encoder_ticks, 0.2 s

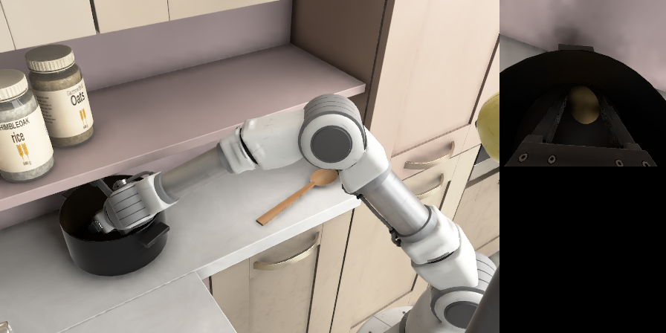R joints -40 38 13 85 -70 40 -97, 564 426 939, 73 6 -68, 20 -97 12, 59. Torso joints 182. Camera -182 554 1597, 67 -44 -60, -54 -84 1
1596,2483,2193,3019,1257,2506,940,59,182

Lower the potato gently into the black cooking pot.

1597,2484,2194,3019,1260,2505,938,54,182
